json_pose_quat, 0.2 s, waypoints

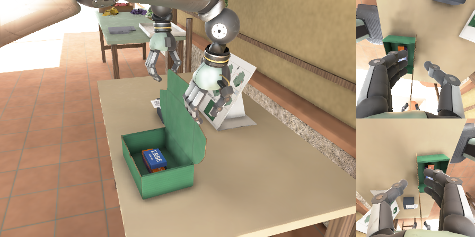R 661 -159 276, -3 17 -99, -100 0 3, 36, tips 0 -27 145, 23 26 147, 0 26 146, -23 26 147. L 659 154 276, -4 -17 -98, 100 0 -4, 36, tips 0 28 145, 23 -26 147, 0 -25 146, -23 -26 146. Base. Camera 318 -783 631, 34 81 -47, 92 -38 1
{"right": {"position": [0.661, -0.159, 0.276], "rotation": [0.050, -0.702, 0.707, 0.071], "gripper": 0.036, "thumb": [0.000, -0.027, 0.145], "index": [0.023, 0.026, 0.147], "middle": [0.000, 0.026, 0.146], "ring": [-0.023, 0.026, 0.147]}, "left": {"position": [0.659, 0.154, 0.276], "rotation": [0.047, 0.703, 0.705, -0.076], "gripper": 0.036, "thumb": [0.000, 0.028, 0.145], "index": [0.023, -0.026, 0.147], "middle": [0.000, -0.025, 0.146], "ring": [-0.023, -0.026, 0.146]}, "base": [0.000, 0.000, 0.000]}

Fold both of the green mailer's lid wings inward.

{"right": {"position": [0.660, -0.159, 0.271], "gripper": 0.035}, "left": {"position": [0.658, 0.154, 0.270], "rotation": [0.049, 0.705, 0.703, -0.076], "gripper": 0.035, "middle": [0.000, -0.026, 0.146], "ring": [-0.023, -0.026, 0.147]}}
